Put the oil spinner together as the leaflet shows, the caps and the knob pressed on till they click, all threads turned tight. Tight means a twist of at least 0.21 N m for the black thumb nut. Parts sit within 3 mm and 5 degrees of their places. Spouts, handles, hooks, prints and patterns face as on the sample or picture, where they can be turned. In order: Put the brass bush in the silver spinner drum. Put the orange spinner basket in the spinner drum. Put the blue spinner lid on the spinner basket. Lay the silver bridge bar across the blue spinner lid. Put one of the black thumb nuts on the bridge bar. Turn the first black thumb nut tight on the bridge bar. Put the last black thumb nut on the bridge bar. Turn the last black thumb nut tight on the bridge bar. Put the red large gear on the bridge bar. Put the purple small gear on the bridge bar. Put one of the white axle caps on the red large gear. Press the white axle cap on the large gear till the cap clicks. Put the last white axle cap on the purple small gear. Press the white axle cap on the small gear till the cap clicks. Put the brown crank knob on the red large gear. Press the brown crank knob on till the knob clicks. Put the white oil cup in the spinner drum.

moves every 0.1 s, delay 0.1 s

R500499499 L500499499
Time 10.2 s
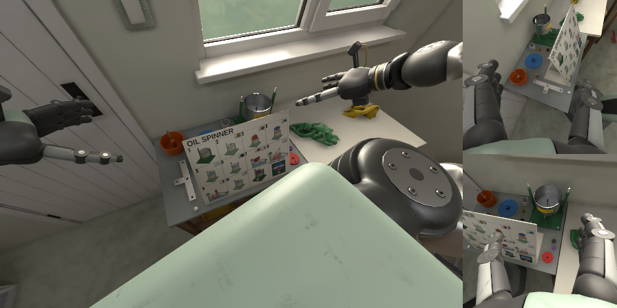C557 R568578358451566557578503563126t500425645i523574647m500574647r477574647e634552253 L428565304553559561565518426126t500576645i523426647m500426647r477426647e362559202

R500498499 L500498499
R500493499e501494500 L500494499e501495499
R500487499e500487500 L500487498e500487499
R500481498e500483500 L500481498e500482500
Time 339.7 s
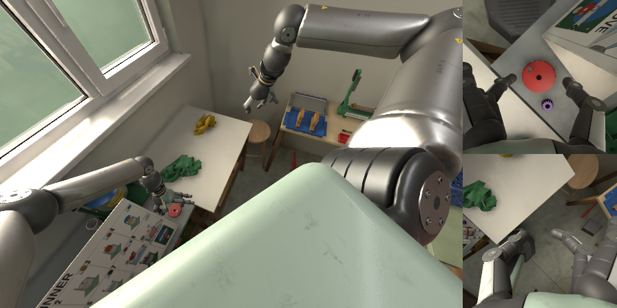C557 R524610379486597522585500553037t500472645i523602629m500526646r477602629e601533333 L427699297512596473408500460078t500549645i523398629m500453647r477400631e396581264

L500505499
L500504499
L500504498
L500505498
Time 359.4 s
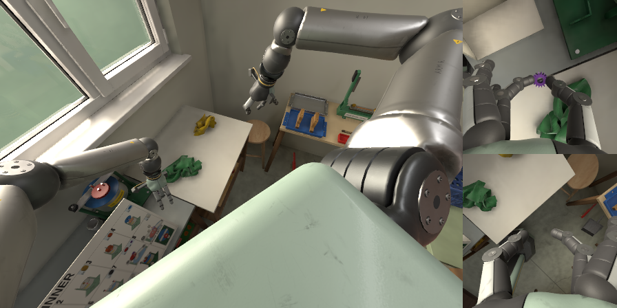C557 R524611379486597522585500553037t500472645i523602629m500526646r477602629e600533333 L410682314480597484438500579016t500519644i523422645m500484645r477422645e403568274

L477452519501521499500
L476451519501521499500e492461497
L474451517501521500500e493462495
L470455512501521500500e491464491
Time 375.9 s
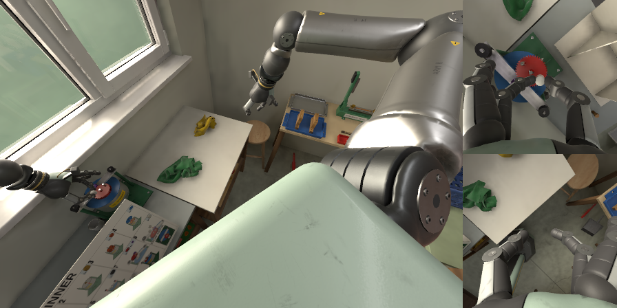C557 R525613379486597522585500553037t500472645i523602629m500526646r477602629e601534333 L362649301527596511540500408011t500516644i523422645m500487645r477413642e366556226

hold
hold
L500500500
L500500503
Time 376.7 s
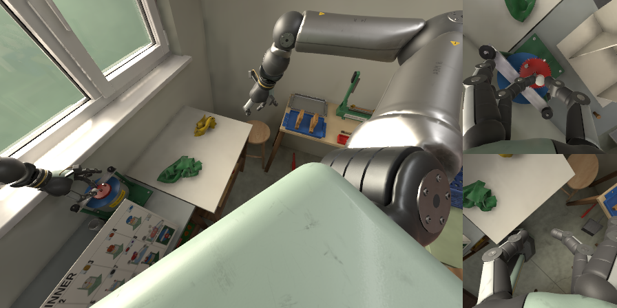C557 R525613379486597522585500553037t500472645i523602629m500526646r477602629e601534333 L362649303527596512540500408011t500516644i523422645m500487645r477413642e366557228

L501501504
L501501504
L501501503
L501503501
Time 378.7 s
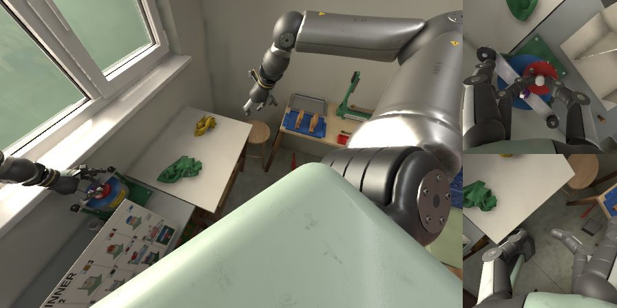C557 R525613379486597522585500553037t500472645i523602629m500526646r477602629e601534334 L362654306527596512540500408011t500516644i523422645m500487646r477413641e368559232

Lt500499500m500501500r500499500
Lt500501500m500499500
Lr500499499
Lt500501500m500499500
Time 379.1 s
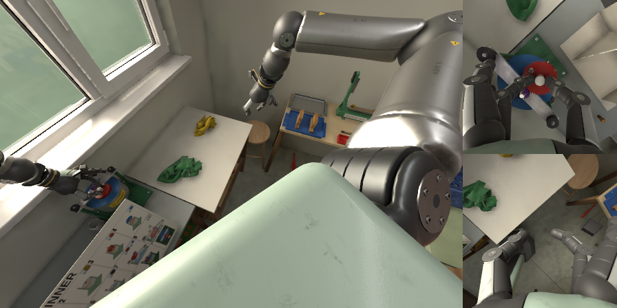C557 R525613379486597522585500553037t500472645i523602629m500526646r477602629e601534334 L362654306527596512540500408014t500517644i523422645m500485646r477414642e368559232

Lt500501500r500501501
Lt500504500m500497500r500502502
Lr500502501
Li500497499m500497500r500497498
L501499498t500502500i500487493m500497500r500489493
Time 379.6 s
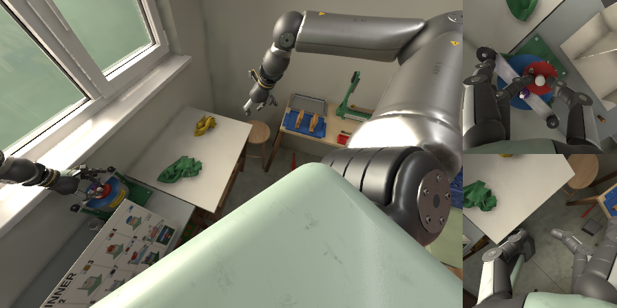C557 R525613379486597522585500553037t500472645i523602629m500526646r477602629e601534333 L362655306527596512540500408021t500521644i523421645m500482646r477415642e368559232

Li500483490r500489492
Lt500501500i500483489r500491493
Li500488491r500491493
L500498499i500492493r500493494
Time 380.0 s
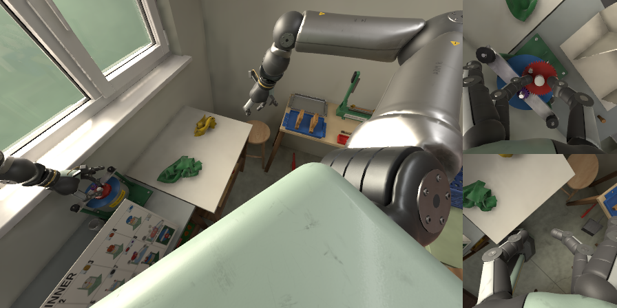C557 R525613379486597522585500553037t500472645i523602629m500526646r477602629e601534333 L362654306527596512540500408024t500522644i523403634m500480646r477403634e368560232

L500496499i500495496r500495496
L501492499t500501500
L501490499501501500500i500498499m500499500r500497497
L500489500503503501500r500498498
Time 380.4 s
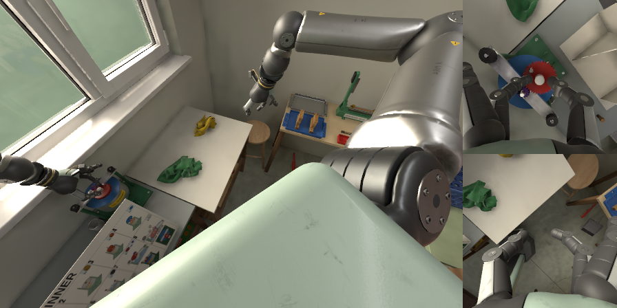C557 R525613379486597522585500553037t500472645i523602629m500526646r477602629e601534333 L362652306527596512539500408024t500522644i523398629m500480646r477399631e368559232

L500490503505506502500
L500492507508510502500i500499499r500497498
L499495509509512503500i500498498
L499497509508510503500r500498498
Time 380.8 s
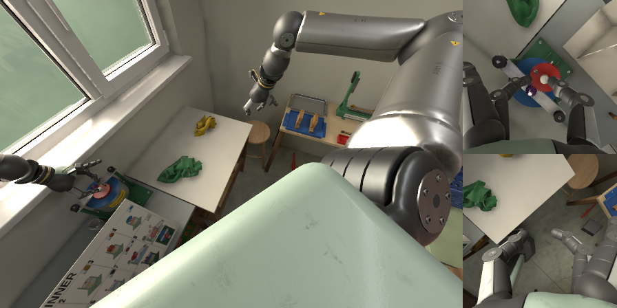C557 R525613379486597522585500553037t500472645i523602629m500526646r477602629e601534334 L362649309526595517528510405026t500523645i523399631m500479646r477398630e367557229

L500500506506508502500
L500504502504504501500
L500507499
L500507498
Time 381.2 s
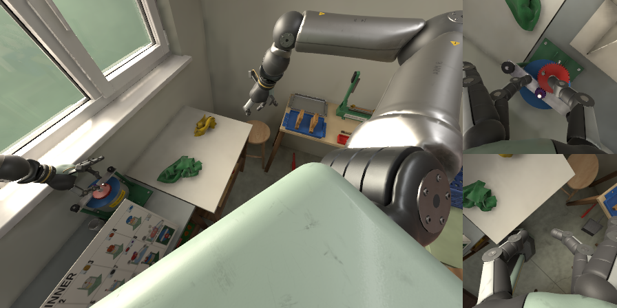C557 R525613379486597522585500553037t500472645i523602629m500526646r477602629e601534333 L361649311526594522519518403025t500522644i523399631m500479646r477397629e366558228

L500509499t500501501
hold
Lt500502502
Lt500503502
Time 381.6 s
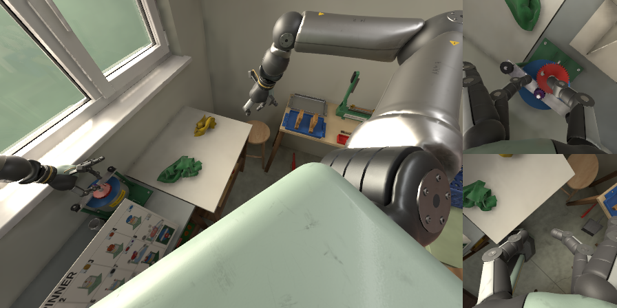C557 R524613380486596522585500553037t500472645i523602629m500526646r477602629e600534334 L361650312526594522519517403024t500521643i523399631m500479646r477397629e366558230

Lt500503503
L500505499
L501501498t500503503
L502493498
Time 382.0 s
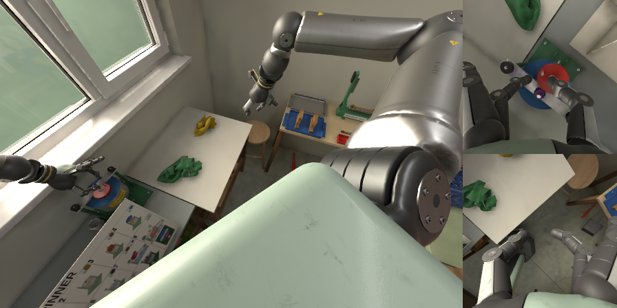C557 R524613380486597522585500553037t500472645i523602629m500526646r477602629e600534334 L361650311525594522519517403024t500521645i523399631m500479646r477397629e366558229

L502483497t500504502
L505471493t500501500
L511462483t500499499e493482479
L514460476e493482472
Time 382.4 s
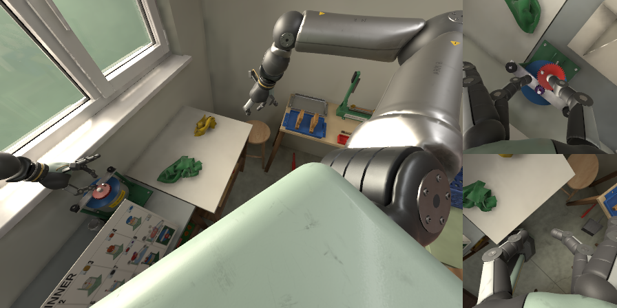C557 R525613379486597522585500553037t500472645i523602629m500526646r477602629e601534333 L364639308525594522519518403027t500524646i523399631m500479646r477397629e364553221

L516464473t500499499e494485471
L516472474
L513478480
L509487486
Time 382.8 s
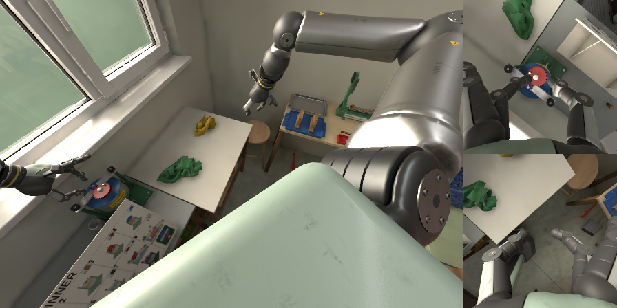C557 R525613380486597522585500553037t500472645i523602629m500526646r477602629e601534334 L370628299525594523520518404026t500523645i523399631m500479646r477397629e362549211

L504493494
hold
hold
L501500498
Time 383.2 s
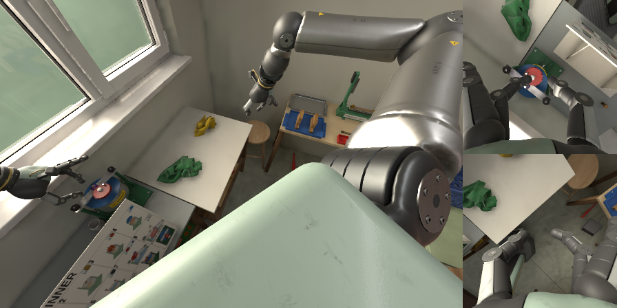C557 R525613379486597522585500553037t500472645i523602629m500526646r477602629e601534334 L371625296525594522520518404026t500523645i523399631m500479646r477397629e362548207

L501500498
B500500503
B500500511
B500500524
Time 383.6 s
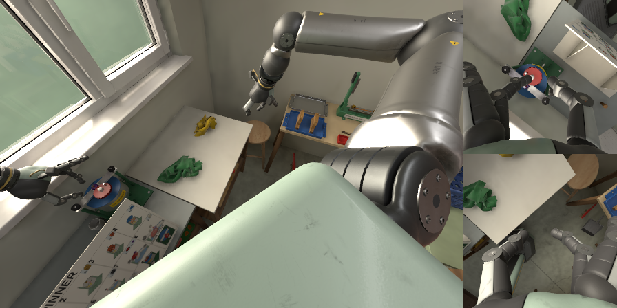C557 R525613379486597522585500553037t500472645i523602629m500526646r477602629e601534333 L371625296525594522519518403026t500523645i523399631m500479646r477397629e362548208

B501500537
B501501549
B501501559
B501501566
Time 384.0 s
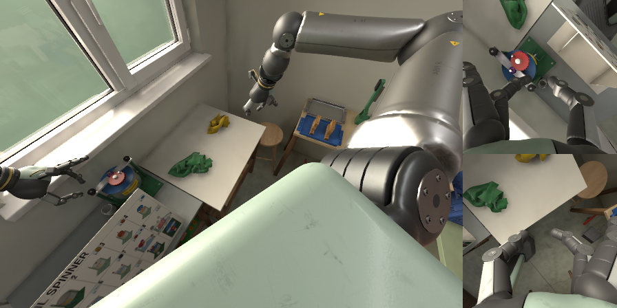C557 R525613379486597522585500553037t500472645i523602629m500526646r477602629e601534333 L371625296525594522519517403026t500523645i523399631m500479646r477397629e362548207

B502500572
B502501575
B501501576
B501501573
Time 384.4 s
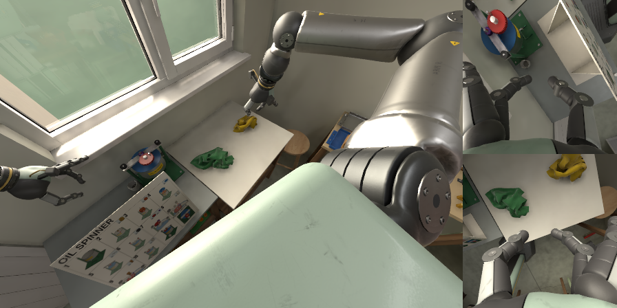C557 R525613379486597522585500553037t500472645i523602629m500526646r477602629e601534333 L371625296526594522519518403026t500523645i523399631m500479646r477397629e362548207

B501500568
B501500561
B501501552
B501501541
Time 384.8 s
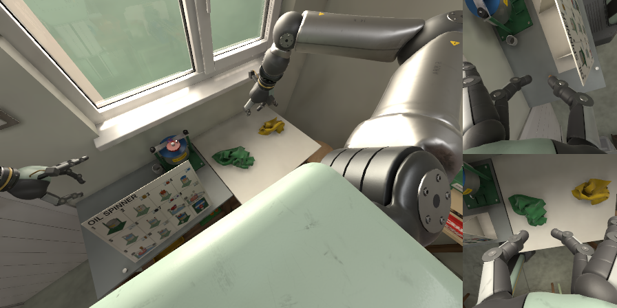C557 R525613379486597522585500553037t500472645i523602629m500526646r477602629e601534334 L371625296526594522519518404026t500523645i523399631m500479646r477397629e362548207

B500500528
B500500514
hold
hold
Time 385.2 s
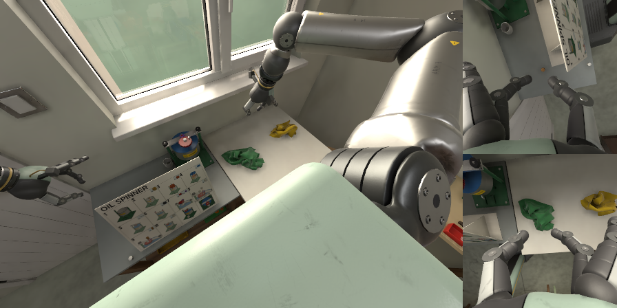C557 R525613379486597522585500553037t500472645i523602629m500526646r477602629e601534334 L371625296526594522519518404026t500523645i523399631m500479646r477397629e362548207

hold
hold
hold
L512502494t500501500m500499501
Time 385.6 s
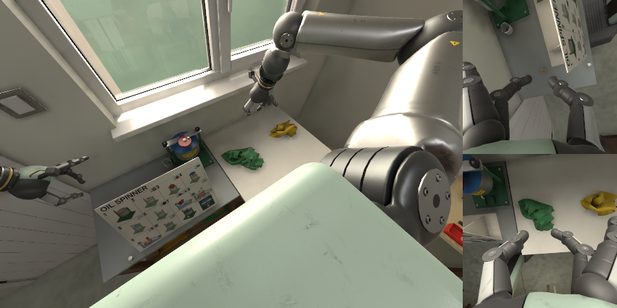C557 R525613379486597522585500553037t500472645i523602629m500526646r477602629e601534334 L371625296526594522519518403026t500523645i523399631m500479646r477397629e362548207

L525505489
L537507484
L545508482
L545509481501496500500
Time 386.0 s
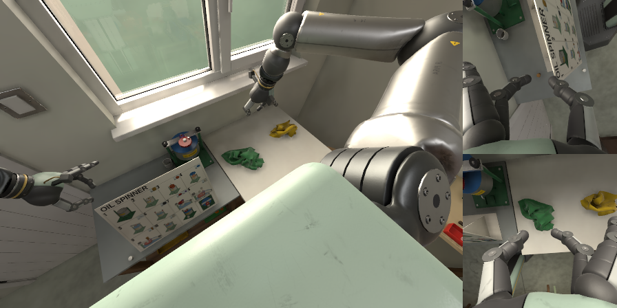C557 R525613379486597522585500553037t500472645i523602629m500526646r477602629e601534334 L383628291525594522519518403028t500524645i523399631m500478647r477397629e362549203

L541511482501491500500
L538512482502482500500
L538515481503474501500e501506485
L539523478504468500500
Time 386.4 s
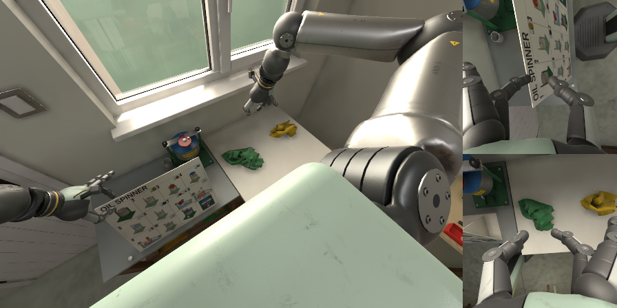C557 R525613380486597522585500553037t500472645i523602629m500526646r477602629e601534334 L400633284519594529538520410028t500524645i523399631m500478647r477397629e362553196

L538531475506464499500
L524540472508463497500
L509544471510464496500
L495540472510468496500
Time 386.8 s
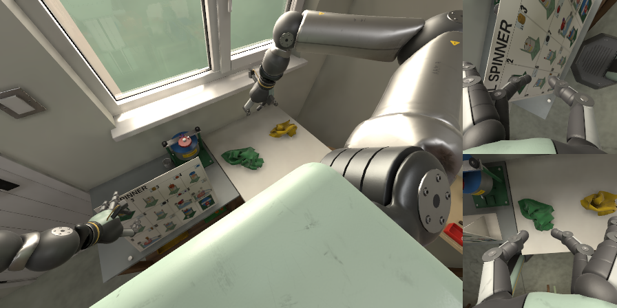C557 R524613380486597522585500553037t500472645i523602629m500526646r477602629e600534334 L413650272500589545582526449028t500524645i523399631m500478647r477397629e364563185

L487533476509474496500
L484530478509477496500
L482529480510478497500
L480529481511478496500
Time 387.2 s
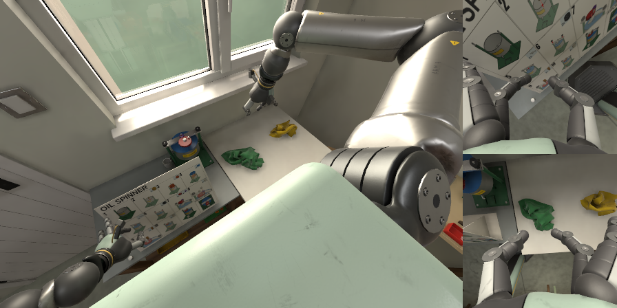C557 R525613380486597522585500553037t500472645i523602629m500526646r477602629e601534334 L409662265489584553595524481028t500524645i523399631m500478647r477397629e368566174

L479528481512478496500
L478531479514477495500
L476535476516475494500
L478534477515479494500
